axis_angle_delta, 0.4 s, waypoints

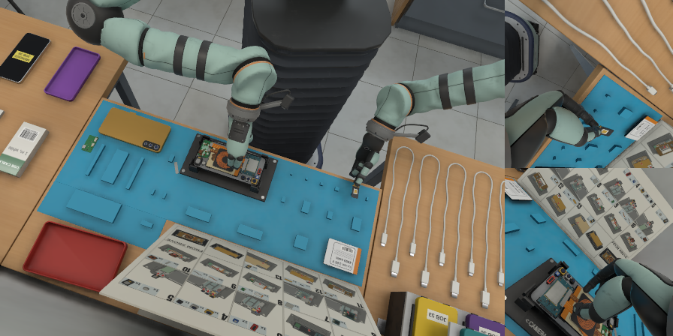R 372 -204 67, 1 1 -100, 92 -38 0, 11, tips 12 22 104, 13 55 105, 5 37 62. L 431 65 40, 86 -51 -6, 9 4 99, 0, tips 14 -35 104, 16 -44 105, 5 -38 52. Base. Camera 647 -244 724, -36 10 -93, 7 99 8

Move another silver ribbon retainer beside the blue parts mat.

right position: 0.3 1.5 -0.7; rotation: -0.93 0.36 0.00 1.0; gripper: 1.1; thumb: 0.0 0.0 0.0; index: 0.0 0.0 0.0; middle: 0.0 0.0 -0.1
left position: 0.0 0.0 0.0; thumb: 0.1 -0.8 -0.3; index: 0.1 1.0 -0.4; middle: 0.0 0.0 0.0
base: 0.0 0.0 0.0
